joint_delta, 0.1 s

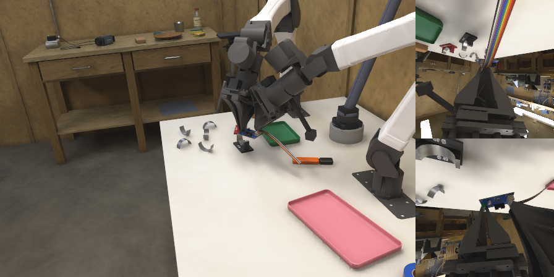R joints 52 20 87 43 97 13, 345 48 109, 40 32 -86, -60 80 2, 6. L joints 38 -23 135 18 81 -13, 305 87 120, 49 -59 -64, 80 59 7, 16. Camera 564 950 517, -12 -90 -43, -98 17 -8

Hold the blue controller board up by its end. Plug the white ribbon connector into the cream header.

R497500501500499507494 L480507495502464497490
